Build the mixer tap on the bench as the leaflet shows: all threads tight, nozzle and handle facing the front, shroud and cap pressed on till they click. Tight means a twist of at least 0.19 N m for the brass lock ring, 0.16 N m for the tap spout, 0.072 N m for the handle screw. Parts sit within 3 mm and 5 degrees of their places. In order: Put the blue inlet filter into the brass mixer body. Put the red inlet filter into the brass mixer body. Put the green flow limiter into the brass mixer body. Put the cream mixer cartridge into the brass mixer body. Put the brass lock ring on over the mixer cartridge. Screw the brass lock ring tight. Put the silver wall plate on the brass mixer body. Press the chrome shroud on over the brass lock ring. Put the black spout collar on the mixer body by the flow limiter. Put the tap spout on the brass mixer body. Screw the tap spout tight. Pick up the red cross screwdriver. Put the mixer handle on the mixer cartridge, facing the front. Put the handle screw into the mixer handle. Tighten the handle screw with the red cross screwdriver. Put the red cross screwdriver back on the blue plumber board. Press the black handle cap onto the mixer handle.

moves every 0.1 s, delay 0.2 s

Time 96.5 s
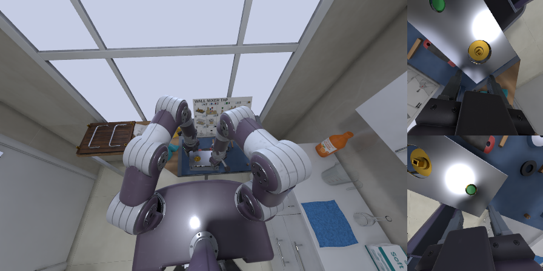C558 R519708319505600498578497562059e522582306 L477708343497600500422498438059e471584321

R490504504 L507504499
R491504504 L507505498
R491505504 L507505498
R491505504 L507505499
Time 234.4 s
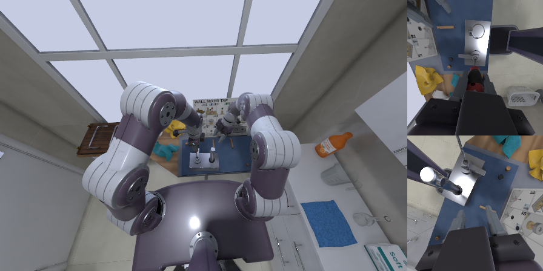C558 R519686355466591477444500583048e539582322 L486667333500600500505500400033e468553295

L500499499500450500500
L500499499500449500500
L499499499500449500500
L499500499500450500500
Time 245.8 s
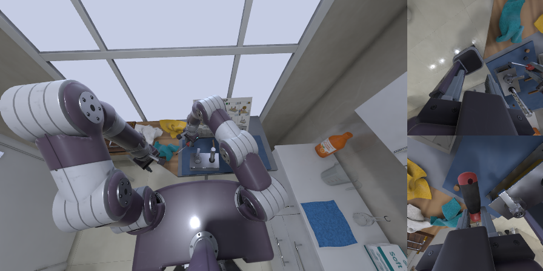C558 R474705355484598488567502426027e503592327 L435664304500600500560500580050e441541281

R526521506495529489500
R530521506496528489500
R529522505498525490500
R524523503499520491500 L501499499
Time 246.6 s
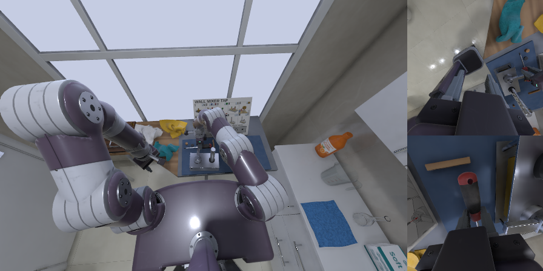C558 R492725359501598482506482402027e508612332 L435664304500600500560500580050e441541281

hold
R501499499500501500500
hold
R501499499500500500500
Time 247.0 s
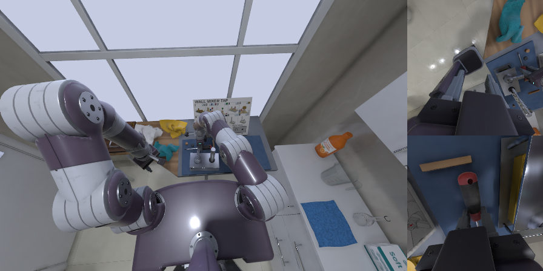C558 R492727359501598482506482402027e508615332 L435664304500600500560500580050e441541281

hold
hold
hold
L502499499
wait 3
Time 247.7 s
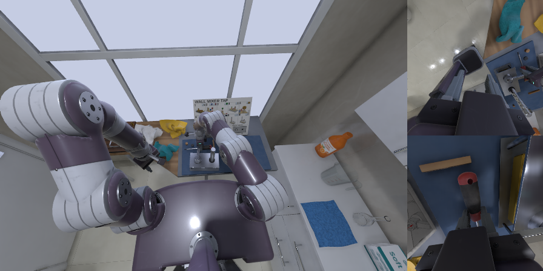C558 R492727359501598482506482402027e508615332 L435664304500600500560500580050e441541281

R501499500500500500514
R501499500500500500511
R501499499
hold
R501494499
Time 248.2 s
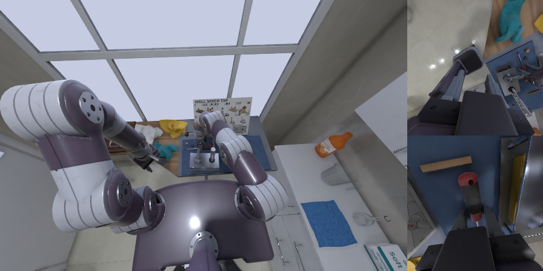C558 R492727359501598482506482402038e508615332 L435664304500600500560500580050e441541281

R501484499
R500476499501497501500
R498474500501492501500
R495479502501483502494
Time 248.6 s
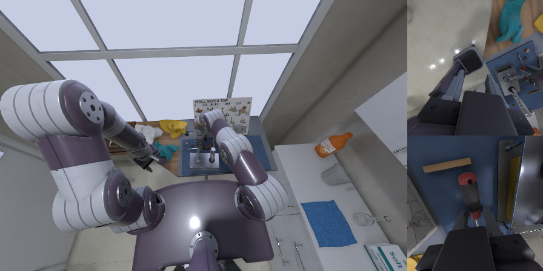C558 R492723359501598483506483402038e508608332 L435664304500600500560500580050e441541281

R492487503502474504500
R490494504503468505500
R489498504504465505500
R489500504504464504500
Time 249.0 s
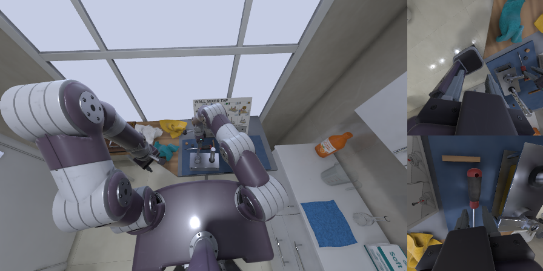C558 R489715361501599486537487408032e506603331 L435664304500600500560500580050e441541281

R489501505504464503500
R489502504504464503500
R489503504504464503500
R489503504504464502500
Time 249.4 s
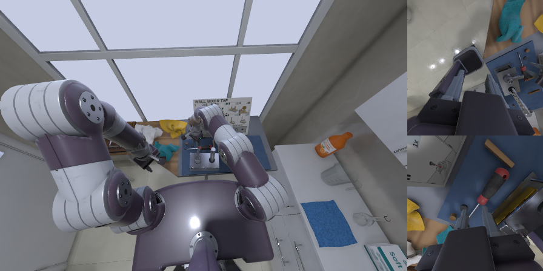C558 R484716363501600492581495442032e503604329 L435664304500600500560500580050e441541281

R490502504504466502500
R492501503504472501500
R495500502503480501500
R497499501502489501500
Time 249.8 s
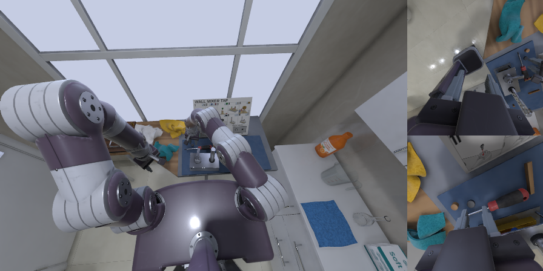C558 R479718365500600498600500491032e501606328 L435664304500600500560500580050e441541281

R499499500501496500500
hold
hold
R501511499
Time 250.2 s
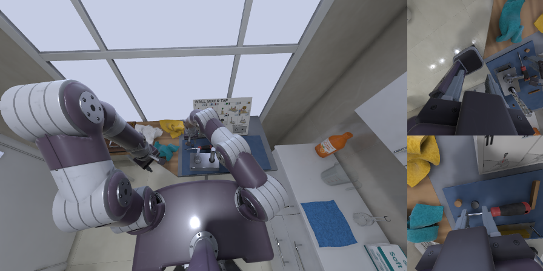C558 R477718366500600500600500506032e500607328 L435664304500600500560500580050e441541281

R500522500
R500523500
R501519500
R501511499
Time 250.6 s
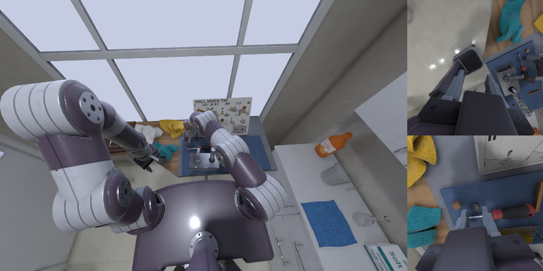C558 R477724366500600500600500506032e500615328 L435664304500600500560500580050e441541281

hold
hold
R501498499500500500481
hold
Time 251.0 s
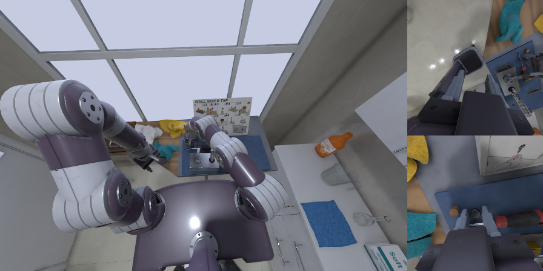C558 R477728366500600500600500506032e500618327 L435664304500600500560500580050e441541281

hold
hold
hold
hold
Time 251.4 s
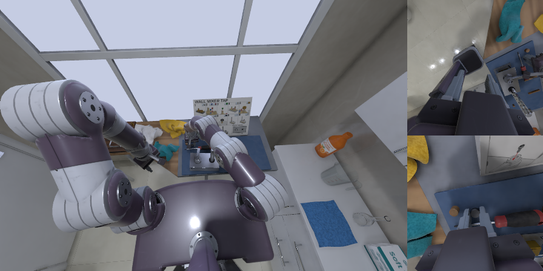C558 R477728366500600500600500506022e500618328 L435664304500600500560500580050e441541281

R501489499
R501477498
R502464493500501500500
R505455486
R508454476499501500500
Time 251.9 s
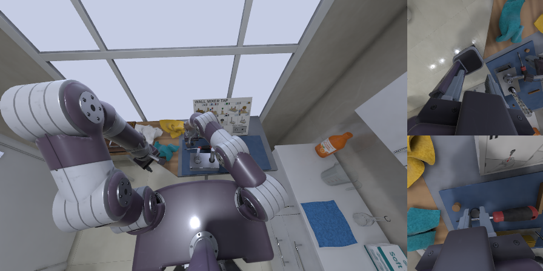C558 R478719365500600501600500505022e500607327 L435664304500600500560500580050e441541281

R511459465499502500500
R514469455499502499500
R517480449498502499500
R517488449498503500500
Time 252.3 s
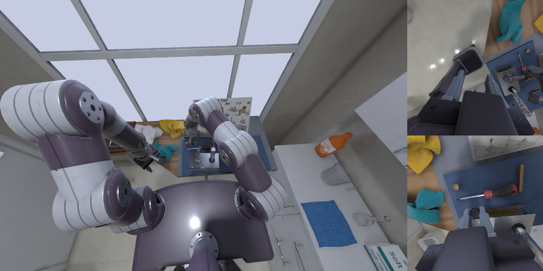C558 R482702351500600501600500503022e501584321 L435664304500600500560500580050e441541281

R515494453499503500500e496480488 Le500500499
R511502466
R507507481
R503506491
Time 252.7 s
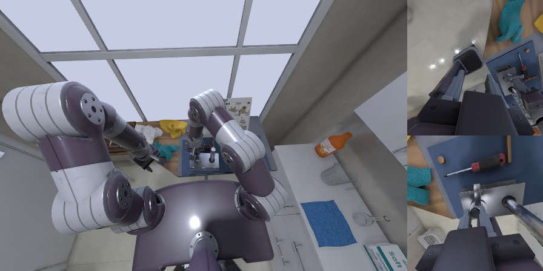C558 R487700333499600501600501500022e499576316 L435665305500600500560500580050e441542281

hold
hold
R502499499500501500500
hold
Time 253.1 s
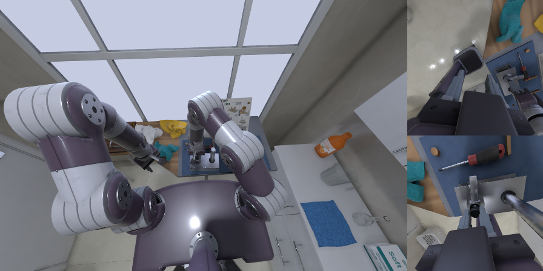C558 R488701330500600500600500500022e499577316 L435665305500600500560500580050e441542281

hold
hold
R501501500
R501502501
R501503501
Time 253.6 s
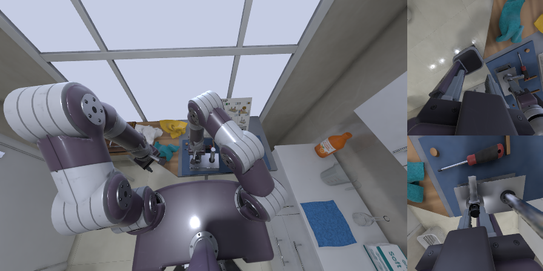C558 R488702330500600500600500499022e499577316 L435665305500600500560500580050e441542281

R501503500
R501503499
R501503499
R501504499
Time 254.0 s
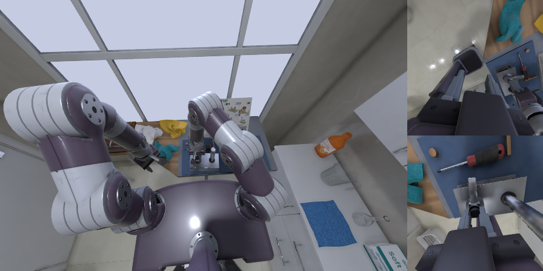C558 R488703331500600500600500499022e499578317 L435665305500600500560500580050e441542281

R501504499
R502505498
R502506498
R502506499
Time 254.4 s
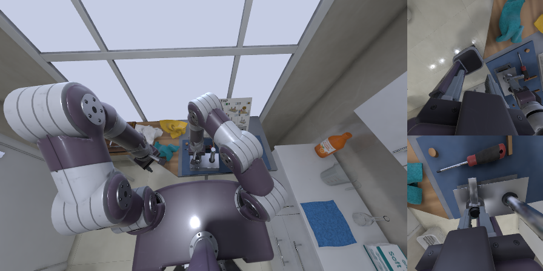C558 R488704331500600500600500499022e498580318 L435665305500600500560500580050e441542281

hold
hold
R502503499
R501500499500500500520
hold
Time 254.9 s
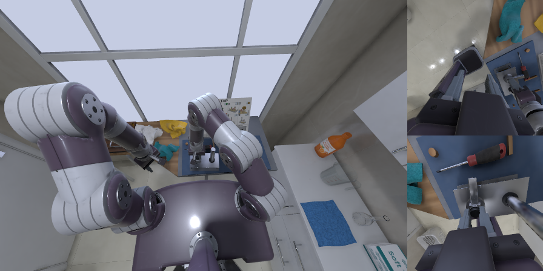C558 R488704332500600500600500499022e498580318 L435665305500600500560500580050e441542282

hold
hold
R501499498
R501504498
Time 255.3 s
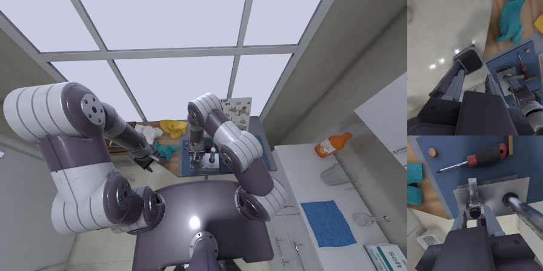C558 R488705331500600500600500499042e498580317 L435665305500600500560500580050e441542280

R501509499500501500500
R501510500500502500500
R500509500500502500500
R501505499
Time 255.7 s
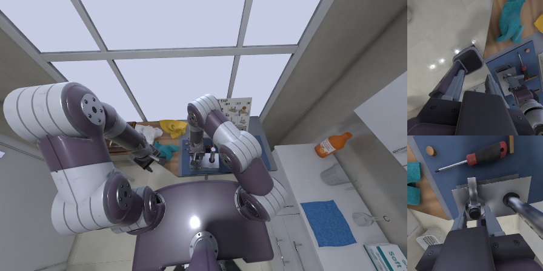C558 R488707331500600500600500498042e497583318 L435665305500600500560500580050e441542281

hold
hold
hold
R500499499500500500477
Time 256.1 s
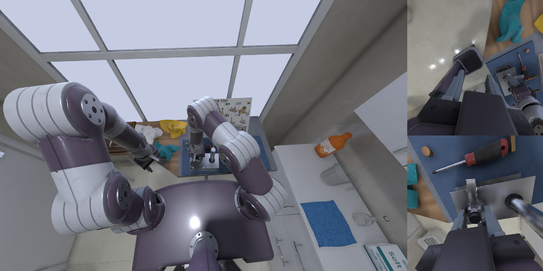C558 R488709331500600500600500497042e497584318 L435665305500600500560500580050e441542281

hold
R501500499
hold
hold
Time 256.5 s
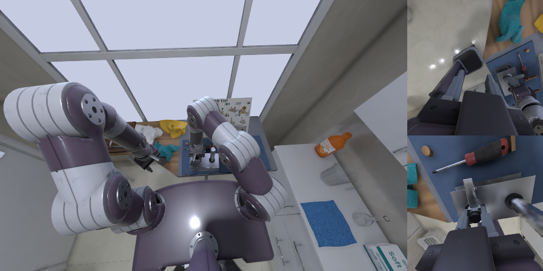C558 R488709331500600500600500497028e497584318 L435665305500600500560500580050e441542281

hold
R501500500500500500515
R501500500501500500512
hold
hold
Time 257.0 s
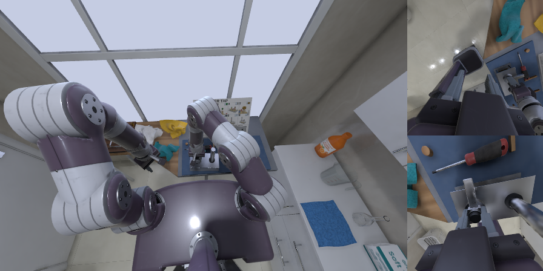C558 R488709331500600500600500497043e497584319 L435665305500600500560500580050e441542281

R501493498
R501483498
R501469499
R502455499500499500500
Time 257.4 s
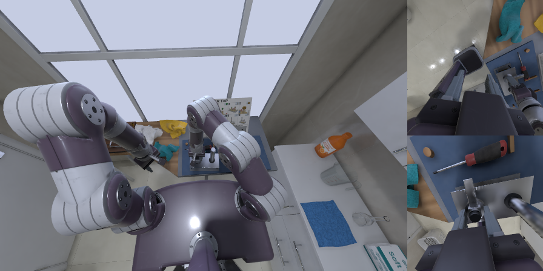C558 R488706331500600501600500497040e498581317 L435665305500600500560500580050e441542281

R506447497499497500500
R511444495499495500500
R519446493500492500530
R528451489500487499500
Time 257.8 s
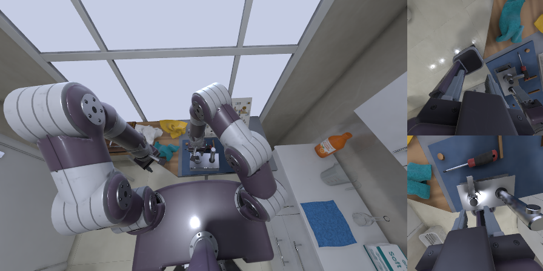C558 R490684330499600501600501501040e505562309 L435665305500600500560500580050e441542281

R537461486499482499500
R544473484499479499500
R541485486500480499500
R530494489500485499500
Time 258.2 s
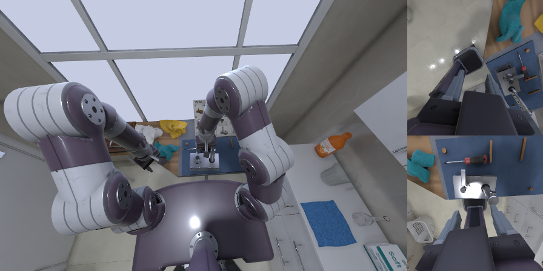C558 R505667325499600500597501526070e519546299 L435665305501600500560500580050e441542281

R518498493499491498500
R507499497
R501500499
R500500499
